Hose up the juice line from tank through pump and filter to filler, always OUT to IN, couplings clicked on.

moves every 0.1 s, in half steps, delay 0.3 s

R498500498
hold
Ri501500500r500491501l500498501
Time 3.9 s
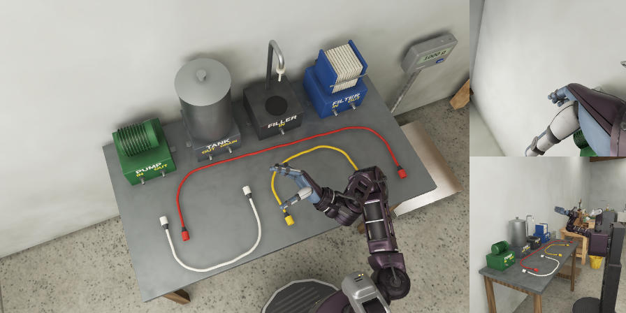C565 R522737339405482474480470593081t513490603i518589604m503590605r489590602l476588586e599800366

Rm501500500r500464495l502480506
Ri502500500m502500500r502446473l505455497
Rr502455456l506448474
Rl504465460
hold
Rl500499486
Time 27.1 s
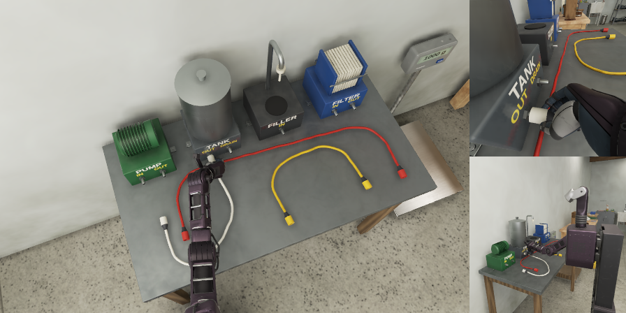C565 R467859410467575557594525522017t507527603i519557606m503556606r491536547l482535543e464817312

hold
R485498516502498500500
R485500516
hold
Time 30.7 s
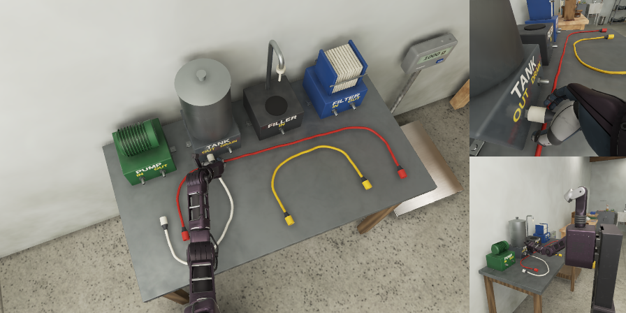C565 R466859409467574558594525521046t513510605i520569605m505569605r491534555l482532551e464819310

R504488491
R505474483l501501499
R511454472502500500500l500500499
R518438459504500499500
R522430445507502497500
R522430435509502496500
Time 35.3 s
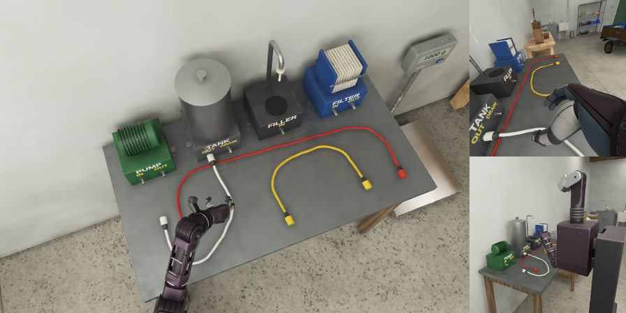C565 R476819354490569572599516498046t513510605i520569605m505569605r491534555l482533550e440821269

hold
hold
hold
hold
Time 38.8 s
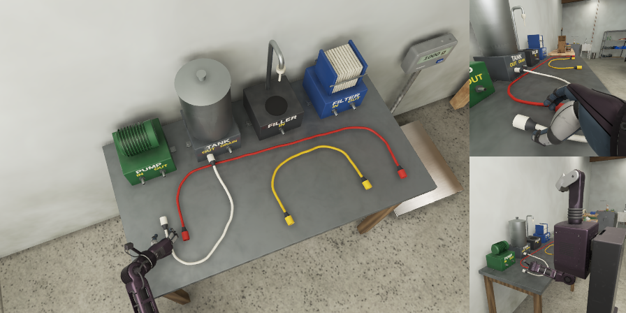C565 R425858338487572569596491527046t513510605i520569605m505569605r491534555l482533550e434832239

R492532533500498500500t500508499i500496500m500496499l500500499e508492536
R493530529t500500499i500499500m500499500e515492539
R496524524500498500500t500508498i500495499m500495499r500500499e512492533
R495518517t500503500i500495500m500496500r500500501e506492525
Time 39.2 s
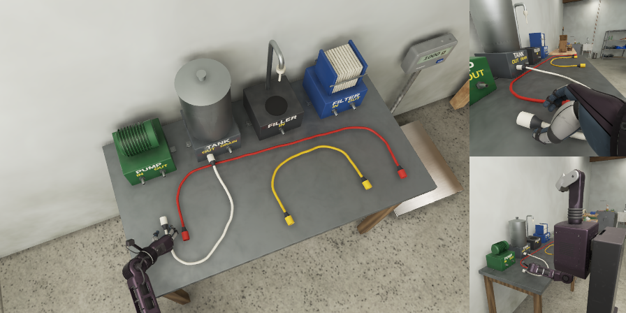C565 R424864344487572568596491528037t513515605i520564605m505565605r491534555l482533550e434831244

R496514513m500495500e502492521
R497508508t500502501i500496501m500496501r500500501e502496513
Rt500503500i500495500m500496500
Rt500504500i500495500m500496500l500500501
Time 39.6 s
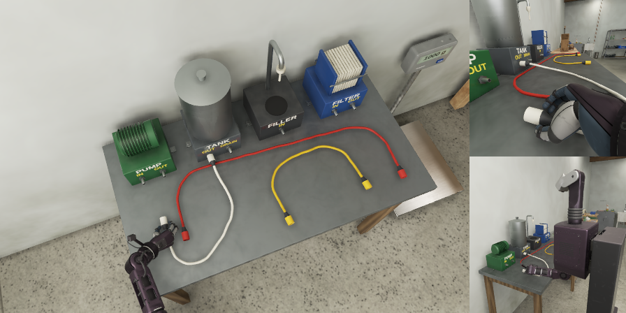C565 R423868348486572568595491528028t513519604i520559605m505560605r492534556l482533550e436829250

Rt500504500i500494500m500495500
Rt500499500i500499500m500495500
Rm500495500
R498490500m500495500e509500504
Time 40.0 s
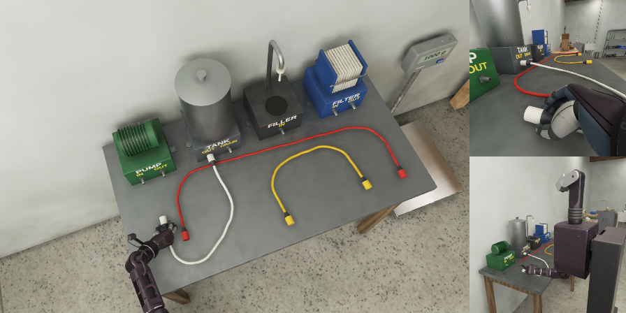C565 R423868348486572568595491529023t513521605i520556606m506557605r492534556l482533550e436829251

R498474500m500495500e512500502
R498452500m500495500e510500500
R498438498t500506499i500497499m500497499
R498432498t501514497i499493498m499495497r500500498l500500498
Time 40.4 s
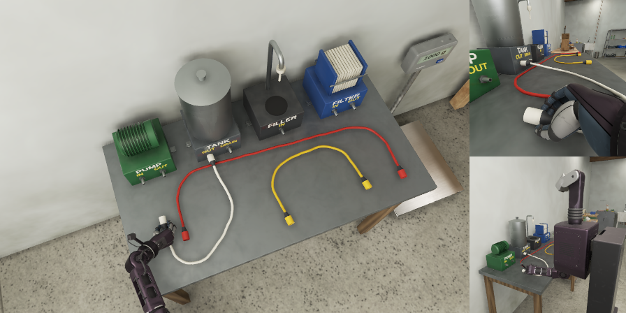C565 R423864348486572568595491529022t513519605i520555606m506551606r492534556l482533550e437829251

R498438498t501516497i499493498m499495497l501500498
R496454499t501517496i499492498m499493496r500500497e488500498
R498470500t501518495i499490497m500491496l501500498
R498484500t502520493i498488496m500490495r500500498
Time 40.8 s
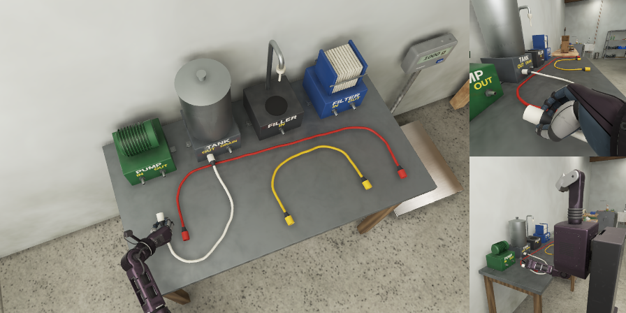C565 R423851348486572568595492529018t513522604i520554605m505550605r492534554l482533549e438829251

Rt503523492i498487496m499489495r500500498l500500498
Rt503526490i497486495m499488494r500500498l500500498
Rt502518494i498490497m499491496r500500498
Rr500500498l500500498 B500499501
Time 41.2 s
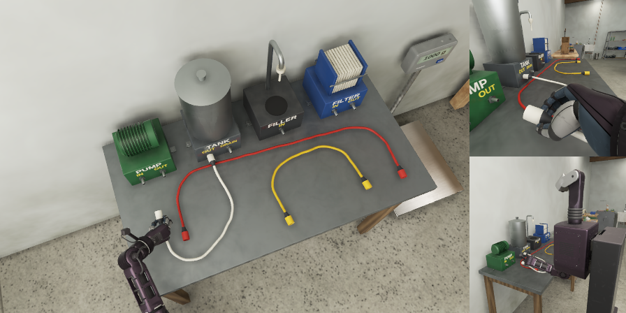C565 R423849348486572568595491529017t512522604i520554605m506550605r492534552l482533547e437829251

Ri499489496r500500498 B499494507
Rr500500498l500501498 B499484520
B498472535
B498461548
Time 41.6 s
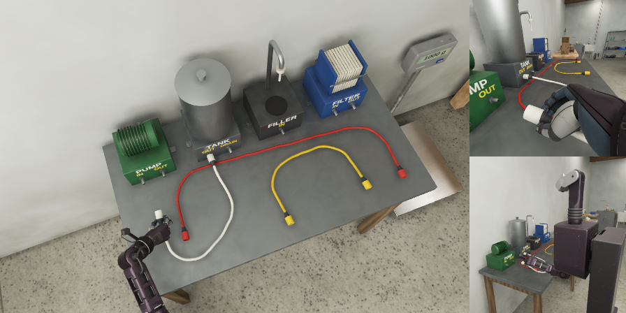C565 R422849348486572568595491529017t513522604i519554605m505549605r492533550l482533545e437829251

Rt502519494m500492496r500501499l500501499 B498452559
B498446567
B498442572
B498441574
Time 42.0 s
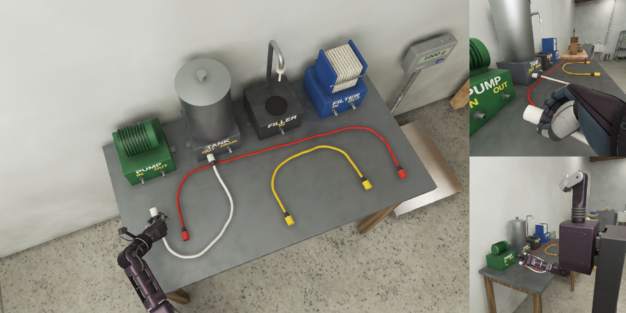C565 R417849353475572565589491544017t512522604i520553605m505549605r492534548l482534543e445829258

Rr500501499 B498442572
B498445568
B499452560
B499459551
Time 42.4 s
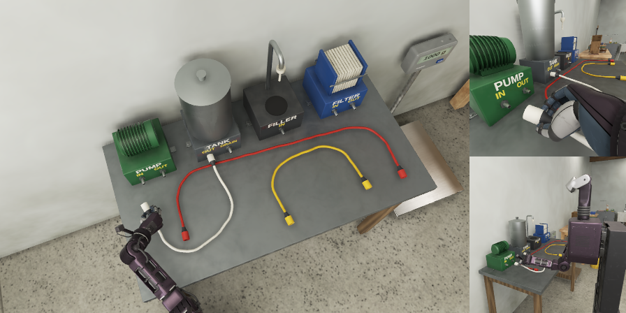C565 R409849357463572559579491560017t512522604i520553605m506549605r492534548l482535543e456829271

B498469539
R496500497 B498481524
hold
hold
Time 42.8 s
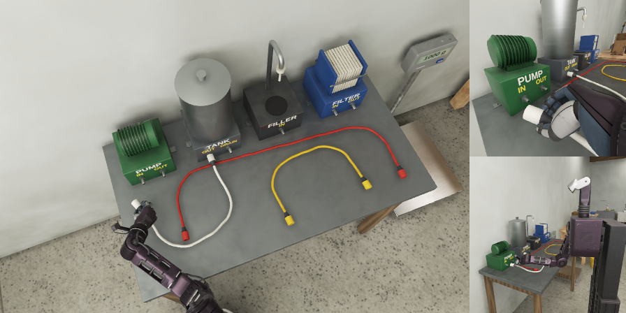C565 R402849360454572552569492572017t512522604i520553605m506549605r492535547l482535543e461829282

hold
hold
hold
hold
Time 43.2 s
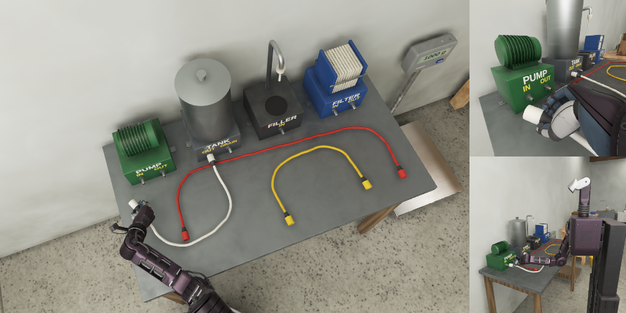C565 R401849359454572552568491573017t512522604i520553605m506549605r492535547l482535543e462829283

hold
hold
R498500498497498506500m499493497r499501500
R502500500492496511500
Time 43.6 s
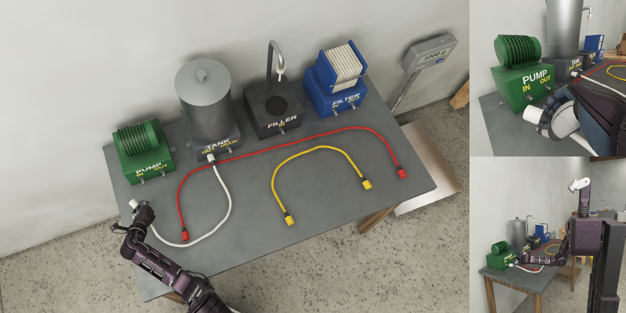C565 R401849360454572552568491573017t513522604i520553605m506549605r492535547l482535543e462829283

R506500503487496518500
R505502505482496523500
R507508507474496532500
R510514512469498537500e524500515
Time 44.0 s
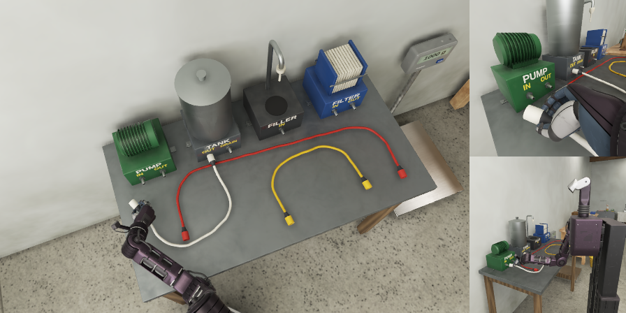C565 R402849360447571547567500574017t512522604i520553605m505549605r491536547l482535543e463830283

R513516517467502539500e533496530
R515518519465506536500t503522493i498488496m500492496e539490544
R514520521463510536500t503525491i498486495m500490495e533488543
R514522521461514536500t503527489i498485494m500489494e517490532
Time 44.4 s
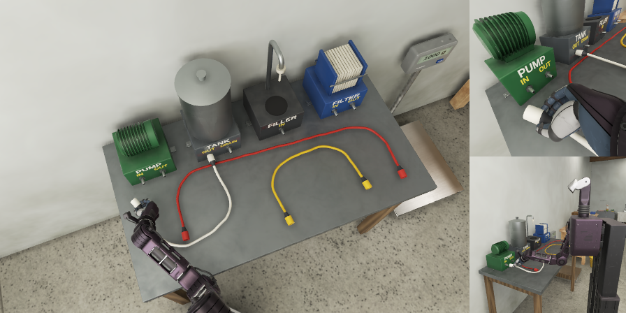C565 R403852363428562531562536570017t512522604i520553605m505549605r491536547l482535543e468830286

R511522520461516534500
R508520522464520532500t503524491i497487495m499491495e500490522
R507518520466522530500t502519494i497489496m499493497e506488525
R507514520468524529500t503521493i497488496m499492497e498490522
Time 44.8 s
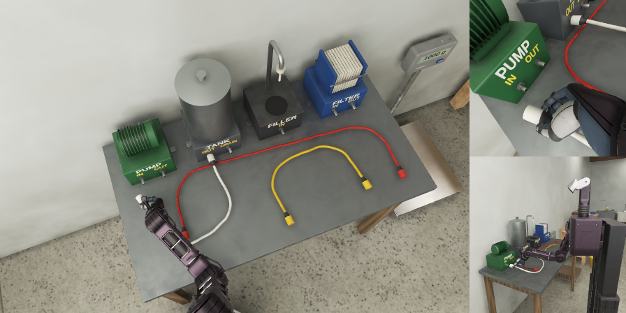C565 R405856368417550523554568549016t512522604i521553605m506549605r491536547l482535543e472828293

R505510517473522524500t502519494i499489496m499493497
R500508512479518516500
R497506514488510510500t502518494
R497504518495506505500
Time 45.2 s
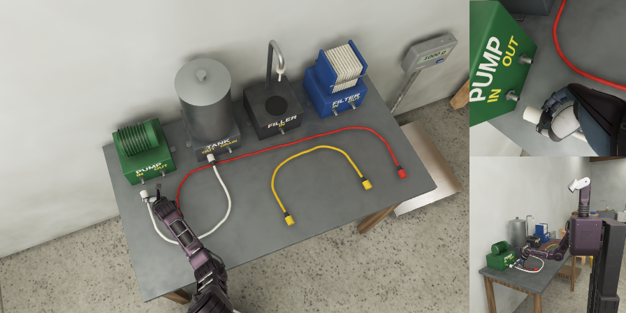C565 R407859372412540527546585526017t513522604i519554605m505550605r491536547l482535543e471826297

R498502512498502502500
hold
hold
hold
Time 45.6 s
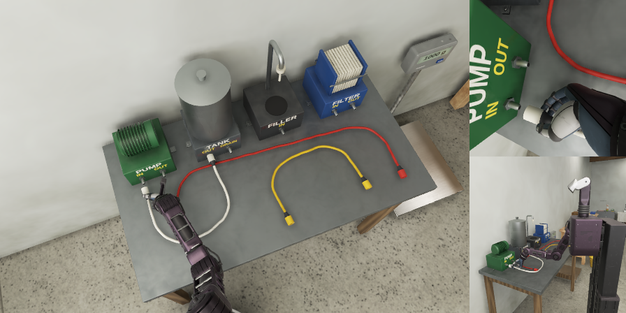C565 R406860375412537529543588518017t512522604i520554605m505550605r491536547l482535543e469824299

hold
hold
R498500498
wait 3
R498498500
R497498504502502500500
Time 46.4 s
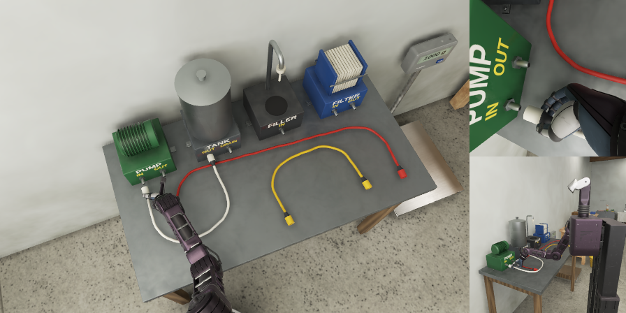C565 R406860375412537529543588518017t512522604i520554605m505550605r491536547l482535543e469824299

R497498506502504500500
R499498506
R497498506500502500500
R497498506
R497498506
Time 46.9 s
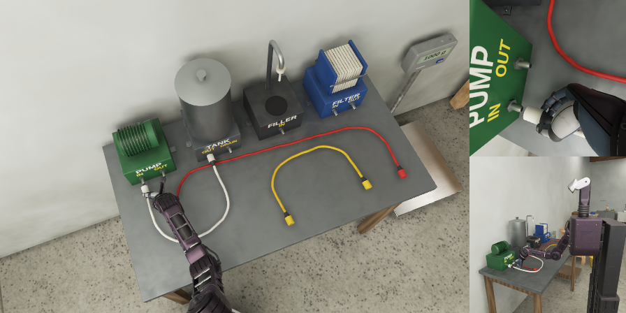C565 R406860377412537531544588518017t512522604i520554605m505550605r491536547l482535543e468824300

R497498508
R496498509
R494498509
R494498509
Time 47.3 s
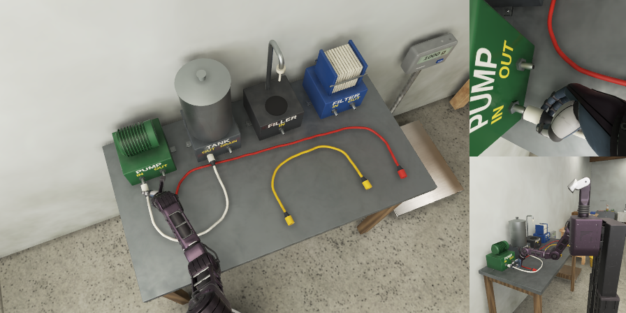C565 R405860378412537531544588518017t512522604i520554605m505550605r491536547l482535543e467823301

R496498509
R497498508
R497498504t503519494i498487496
Rt504522492i498486495m500491496
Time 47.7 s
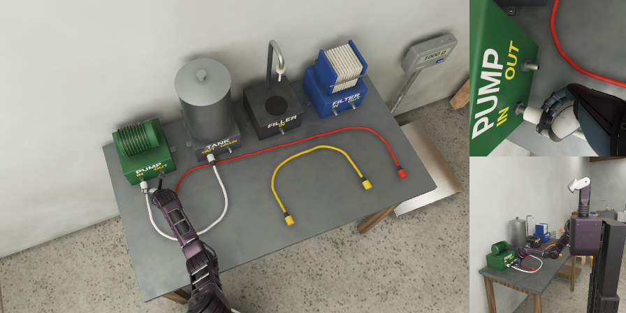C565 R404860381412537531544588518017t512522604i520554605m505550605r491536547l482535543e465821303

Rt505525490i497485494m500490495
Rt505527490i497484494m500489495
R497498504t506531486i497481492m500487493
R495498507500502500500t506533485i498480492m499486493
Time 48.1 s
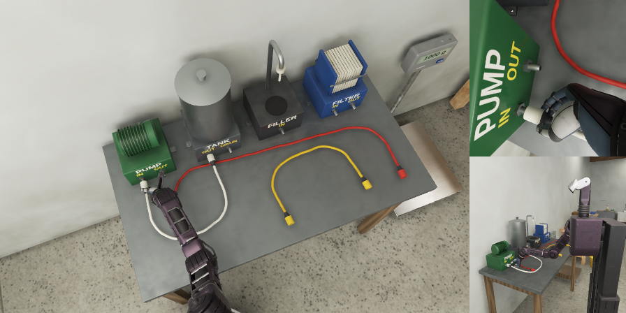C565 R404860381412537531544588518016t512523604i519554605m505550605r491536547l482535543e465821304

R494496511498502500500t506534484
R494494513
R491494515498500500500t508533484m501485492
R491496517498500500500i498479491
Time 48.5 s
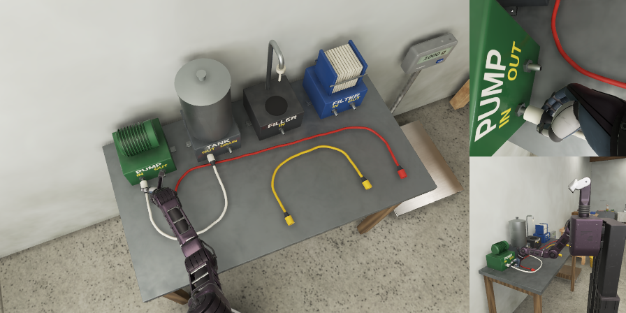C565 R404860381413538531544588517016t510523604i519553605m503549605r491536547l482535543e464820304

R492496513
R491494515500502500500
R489492518500502500500i492478490
R488492522500500500500i490477489
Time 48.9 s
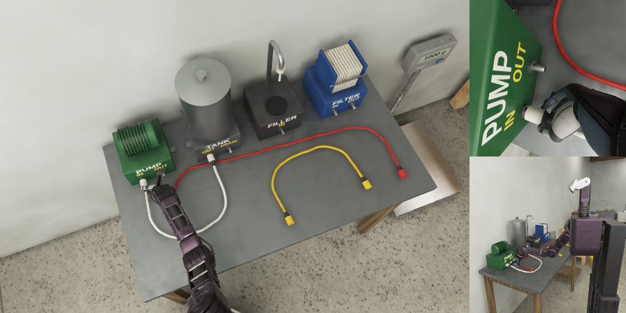C565 R403860383413539530545588515013t510524603i526553605m500547604r491536547l482535543e463818307

R485492524t508532485i493483494
R485494524500500500500
R485492526
hold
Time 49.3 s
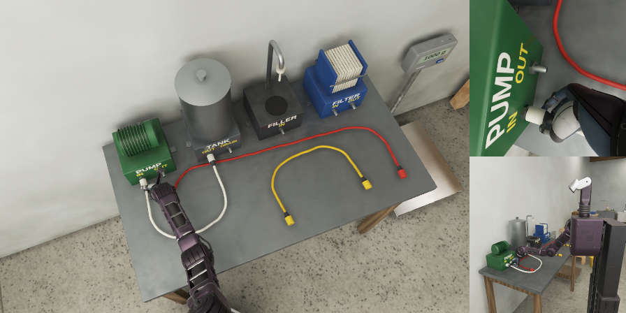C565 R403860384413540530545588513014t507526602i520555605m500549605r491536547l482535543e461817309

hold
hold
R492496509
R496496497
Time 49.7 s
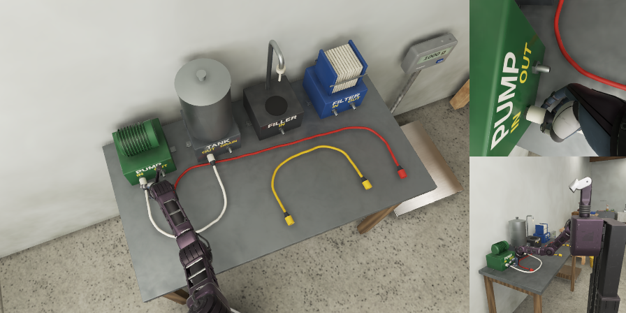C565 R402859385414541529546588512014t507526602i521556606m499550605r491536547l482535543e460815310

R499498494
R499498492
R499498492
Rt506527488i496481493m505488493
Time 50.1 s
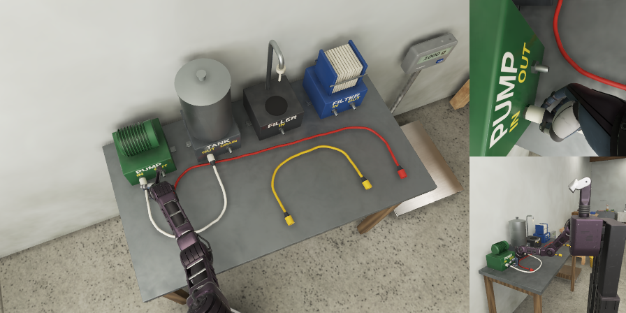C565 R402859384414540530545588513013t509526603i521556606m500549605r491536547l482535543e461817308

Rt504522491i496484494m505490494r500501499
Rt504526489i496482494m503488493
Rt501518494i497487496m500491495
R500496500t500506498i499495499m499497498r500499500
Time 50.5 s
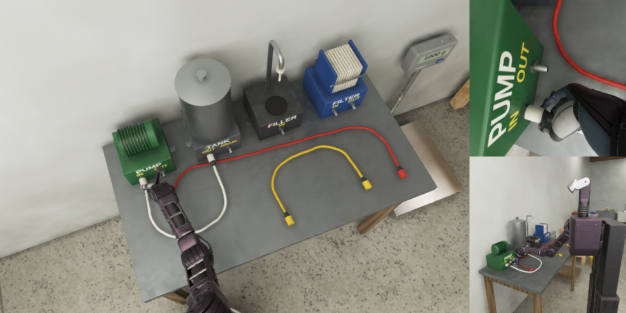C565 R402859384414540530545588513014t512526603i522556606m505550605r491536547l482535543e462818307

Rt500499500i500501500m500501500
Rt500497500i500503500m499503500
Rt500495500i500504500m500504500
Rt500483501i500514499m500519499r500500501l500499503
R502498498t501486501i498514499m501521498r500499505
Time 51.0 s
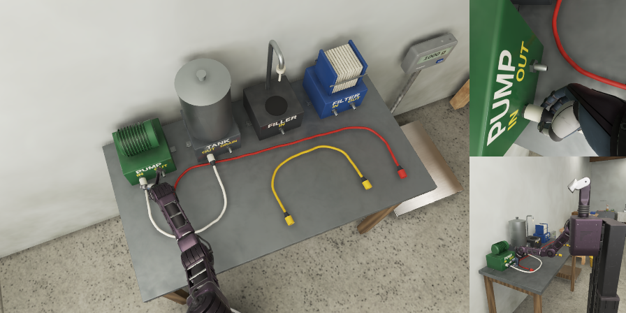C565 R402859384413540530545588513019t511524603i522560606m503552606r491535547l482535543e462818307

R512486490502500500500t501490501i498507499m502516499r500499504l501498505
R524472482504500503500i498500500m502504500r500498504l500500503
R538454470503498505500i499497500m501498501r500499504l500500503
R546444462503498505500t501500500r500500504e558526474
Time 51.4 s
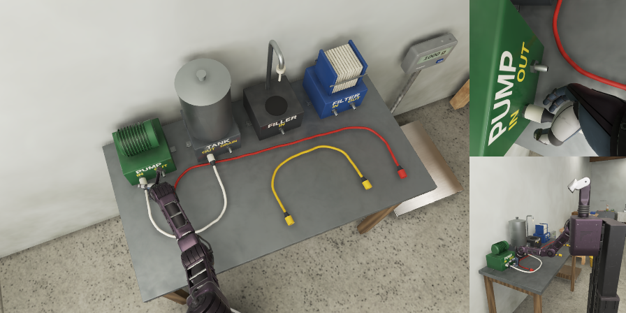C565 R404857383413539530545588514049t512510604i520571605m504572605r491534551l482533547e463818307

R538448458m500498500e560518481
R523460462500498500500i500499500l501500501e550508491
R509478475e529502497
hold
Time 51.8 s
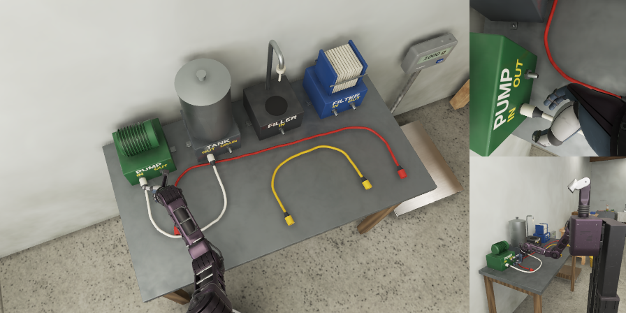C565 R412847376412537531543589516047t513510604i520569605m505569605r491534555l481534549e473823302

Rl500499501
hold
hold
B497495503
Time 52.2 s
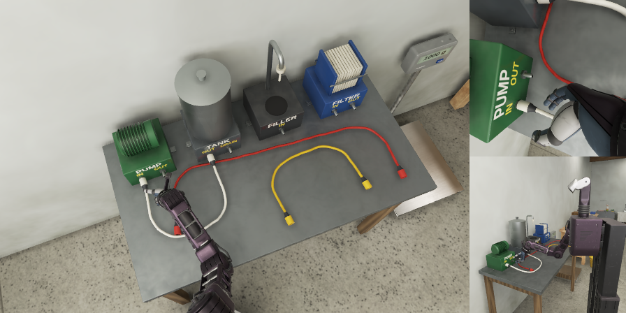C565 R413845374412537530543589516046t513510604i520569605m505569605r491534555l482533550e477824301

B492486509
B485474515
B480464520
B475456525
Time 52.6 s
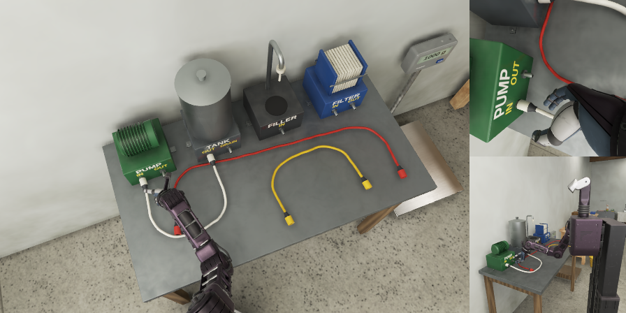C565 R413845374412537529543589516046t513510604i520569605m505569605r491534555l482533550e479824302

B472451529
B469446533
B468442534
B468442534
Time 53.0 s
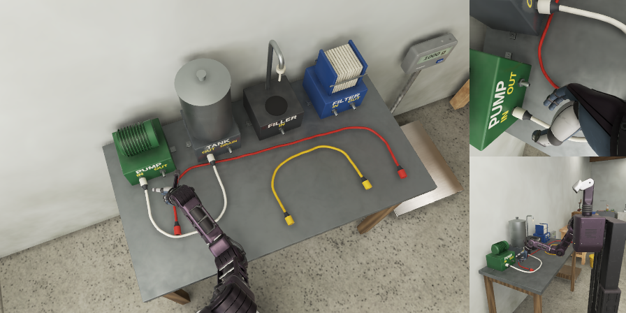C565 R423845376410537523541589519046t513510604i520569605m505569605r491534555l482533550e493824308

B469444533
R498500498 B471447531
B474452528
B478461523
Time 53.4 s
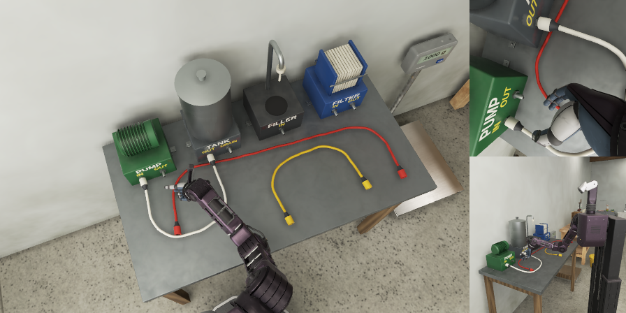C565 R435845379408537513539589523046t513510604i520569605m505569605r491534555l482533550e511824319

B483470518
B488480512
B494490506
hold
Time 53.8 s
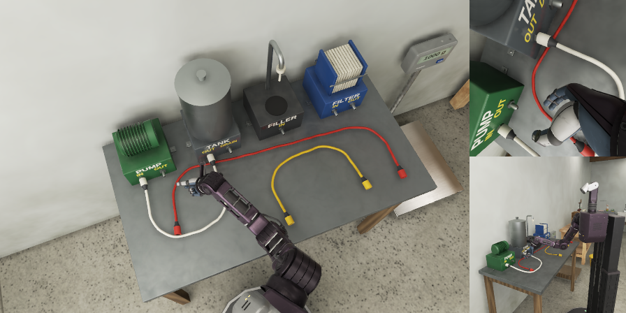C565 R444845382407537506537589526046t513510604i520569605m505569605r491534555l482533550e523824327

hold
hold
hold
hold
